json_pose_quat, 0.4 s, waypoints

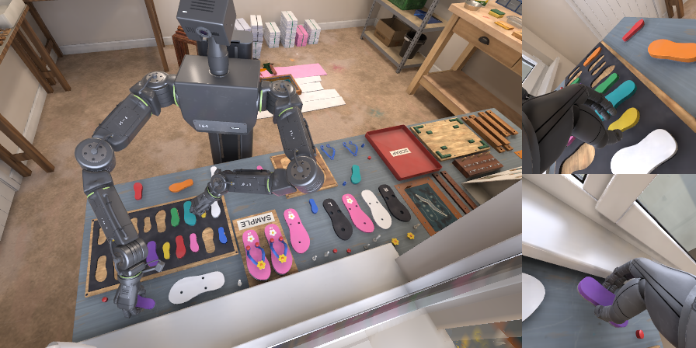R 686 -194 792, 0 0 -100, 99 -15 0, 27, tips 13 18 104, 20 57 105, 5 58 105, -8 34 53, -18 34 47. L 345 -62 782, 1 0 -100, -37 93 0, 23, tips 13 -22 104, 20 -57 105, 5 -58 105, -9 -34 52, -18 -33 48. Base. Camera 801 145 1678, -59 2 -81, -4 100 5
{"right": {"position": [0.686, -0.194, 0.792], "rotation": [0.001, 0.757, 0.653, 0.000], "gripper": 0.027, "thumb": [0.013, 0.018, 0.104], "index": [0.020, 0.057, 0.105], "middle": [0.005, 0.058, 0.105], "ring": [-0.008, 0.034, 0.053], "little": [-0.018, 0.034, 0.047]}, "left": {"position": [0.345, -0.062, 0.782], "rotation": [0.004, -0.189, 0.982, 0.001], "gripper": 0.023, "thumb": [0.013, -0.022, 0.104], "index": [0.020, -0.057, 0.105], "middle": [0.005, -0.058, 0.105], "ring": [-0.009, -0.034, 0.052], "little": [-0.018, -0.033, 0.048]}, "base": [0.000, 0.000, 0.000]}

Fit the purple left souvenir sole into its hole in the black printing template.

{"right": {"position": [0.660, -0.256, 0.842], "rotation": [-0.004, 0.861, 0.508, -0.014], "gripper": 0.011, "thumb": [0.013, 0.023, 0.104], "index": [0.019, 0.054, 0.105], "middle": [0.005, 0.056, 0.104]}, "left": {"position": [0.410, -0.012, 0.841], "rotation": [0.000, -0.166, 0.986, 0.000], "gripper": 0.029, "thumb": [0.013, -0.018, 0.104], "index": [0.020, -0.060, 0.105], "middle": [0.005, -0.060, 0.105], "ring": [-0.009, -0.034, 0.055], "little": [-0.018, -0.033, 0.049]}}
